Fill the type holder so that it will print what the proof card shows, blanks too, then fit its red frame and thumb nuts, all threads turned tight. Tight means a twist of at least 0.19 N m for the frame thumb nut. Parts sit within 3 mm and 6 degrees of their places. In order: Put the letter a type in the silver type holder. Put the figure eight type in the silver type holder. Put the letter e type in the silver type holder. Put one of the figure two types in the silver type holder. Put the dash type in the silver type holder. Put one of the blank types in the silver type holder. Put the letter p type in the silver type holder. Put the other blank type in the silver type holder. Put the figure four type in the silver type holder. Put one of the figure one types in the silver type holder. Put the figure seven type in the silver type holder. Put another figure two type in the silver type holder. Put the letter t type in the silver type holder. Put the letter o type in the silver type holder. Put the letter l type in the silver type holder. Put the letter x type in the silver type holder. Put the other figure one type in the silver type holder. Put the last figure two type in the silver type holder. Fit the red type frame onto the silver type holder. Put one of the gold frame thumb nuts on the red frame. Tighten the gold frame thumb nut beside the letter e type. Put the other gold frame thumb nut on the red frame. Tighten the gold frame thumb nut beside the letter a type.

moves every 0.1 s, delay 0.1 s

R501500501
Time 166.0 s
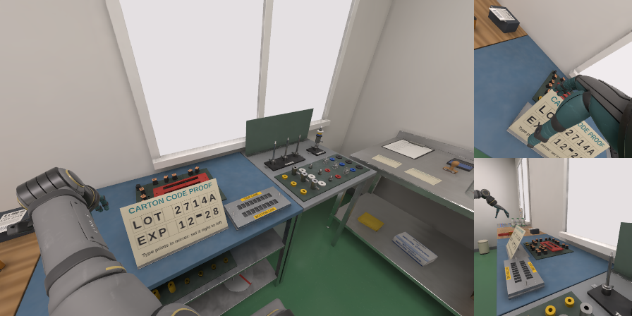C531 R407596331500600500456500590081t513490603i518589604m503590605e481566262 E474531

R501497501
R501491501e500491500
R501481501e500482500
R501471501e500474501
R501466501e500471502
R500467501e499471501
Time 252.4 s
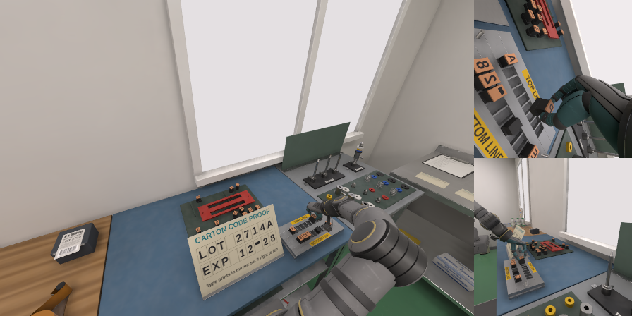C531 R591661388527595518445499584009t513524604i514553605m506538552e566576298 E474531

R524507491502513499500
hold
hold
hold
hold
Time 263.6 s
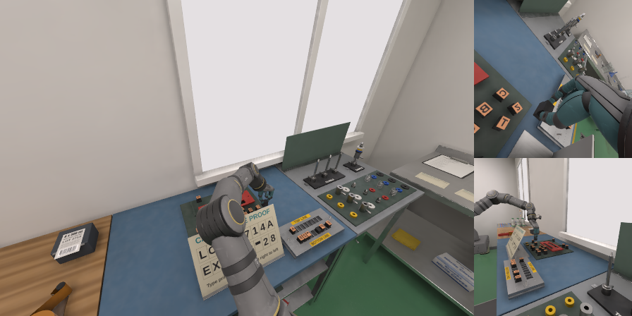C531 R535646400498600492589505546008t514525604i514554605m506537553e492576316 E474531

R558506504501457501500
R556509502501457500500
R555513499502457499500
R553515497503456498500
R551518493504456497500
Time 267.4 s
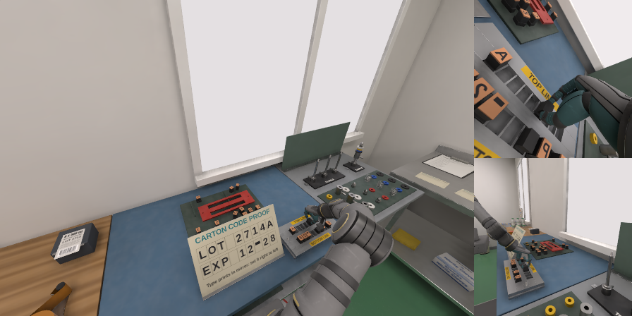C531 R588672393513599506457500590008t514525604i514554605m506537553e564583309 E474531

R502504502495500509500
R504506502495500510500
R504506502495500509500
R502505501
hold
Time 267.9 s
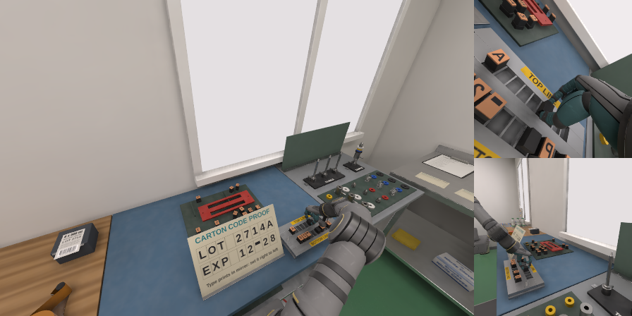C531 R588674393503600500457501590008t514525604i514554605m506537553e565587312 E474531

hold
hold
hold
R500499501t501507498i500492498
Rt501500500i500499500
R500498501t500499500i500501500
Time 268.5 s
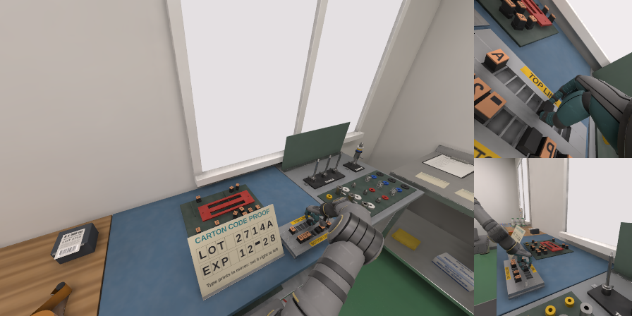C531 R588674393501600499457501590009t514524604i513554605m506537553e565589313 E474531

R500496500t500499500i501502500
R499488500t500498500i501502500
R498478501t500498500i500503500
R490470504499503501500t500497500
R478468509497507503500i499502500m500499503
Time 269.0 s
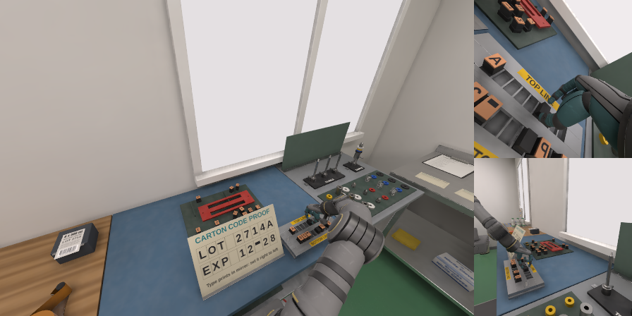C531 R588670393501600499457501590013t514522604i514558606m506537553e565587313 E474531

R461470515495513505500t499498500m500500505
R445474521493518508500i499501500m499500506
R431478525492522510500t499499500m499500505
R423481527491525512500m500500504
R417484528492526513500m500500502
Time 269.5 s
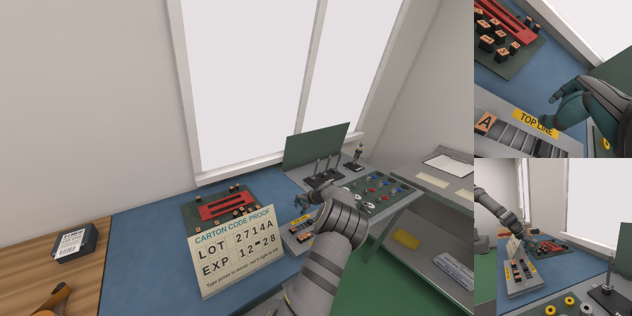C531 R571660400492599493475505597016t513519604i513559606m505537559e555579315 E474531

R415488528494527513500m500500502
R414492528496527512500
R414497528497527511500
R413502528497527510500m500500501
R413506527498527509500
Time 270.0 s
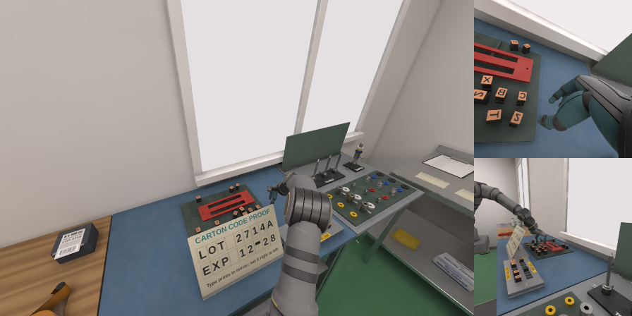C531 R539656411473596491509511599016t513519604i513560606m505536562e538573320 E474531

R413509526499527509500
R413511525500527509500
R412512523501527509500
R411514521503527510500
R410514519505526510500
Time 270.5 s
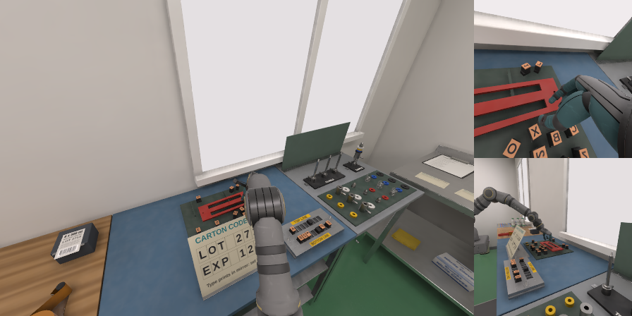C531 R505660421461592502541516590016t513519604i513560606m505536562e515577325 E474531

R410513517507526511500
R410512515510526512500
R410511512512526513500
R413509509514525514500
R420508507515522513500
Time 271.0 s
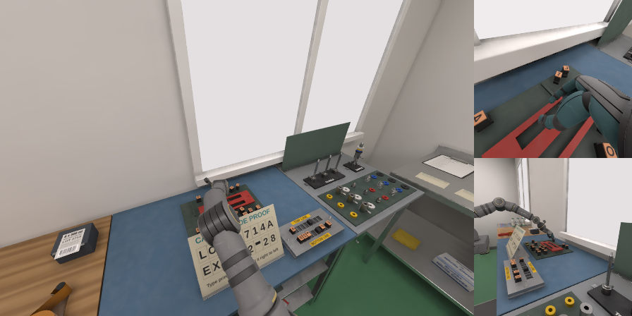C531 R472665428453584526567516572016t513519604i513560606m505536562e489590324 E474531

R435506504514518511500
R452506502511513508500
R472504501
R486502500504504503500
hold
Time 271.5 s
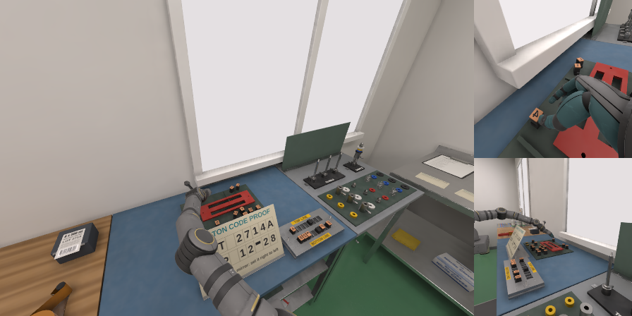C531 R450667430451573547579514560016t513519604i513560606m505536562e474608318 E474531

hold
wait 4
R502499500
R503499500
hold
hold
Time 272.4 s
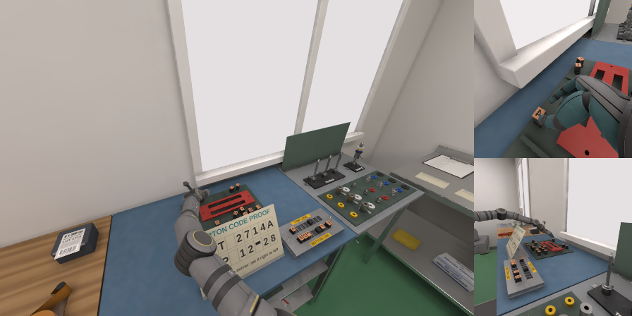C531 R450667431450572549579514560016t513519604i513560606m505536562e473609318 E474531

hold
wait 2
Re505492503
Re509487506
hold
R501499500e510487507
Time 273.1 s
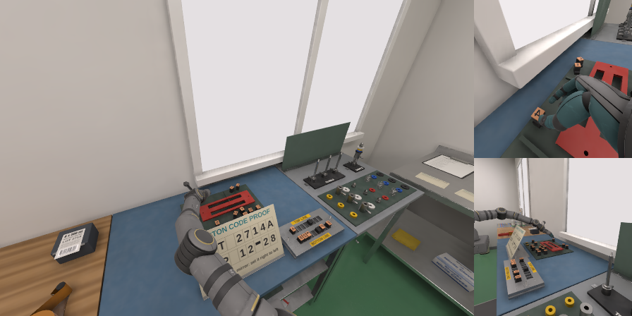C531 R450667430451572549579514559016t513519604i513560606m505536562e474608318 E474531

Re510489508
Re512488508
hold
R500499500
hold
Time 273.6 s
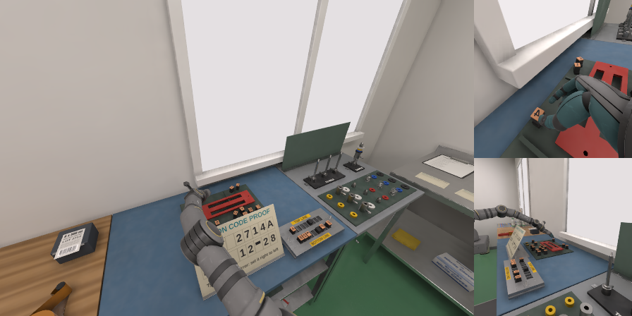C531 R450667430451572549579514559016t513519604i513560606m505536562e478603321 E474531

hold
hold
R495503506
R489507511500499500500
R488512513
